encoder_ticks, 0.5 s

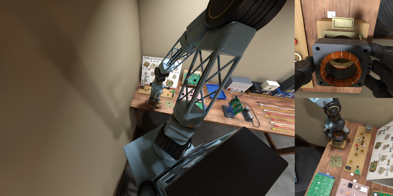R joints 66 22 44 137 -21 26 -145, 461 -164 127, 7 9 -99, -76 65 0, 86, tips 0 -56 176, 30 45 178, 0 53 178, -30 45 178. Torso joints 473. Base. Camera 4 167 836, 53 -29 -80, -49 -87 0
2795,2304,2549,3610,1812,2343,403,86,0,-56,176,30,45,178,0,53,178,-30,45,178,473,0,0,2048

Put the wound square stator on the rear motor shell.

2734,2344,2482,3617,1753,2291,451,71,0,-24,171,30,27,175,0,36,177,-30,27,175,473,0,0,2048
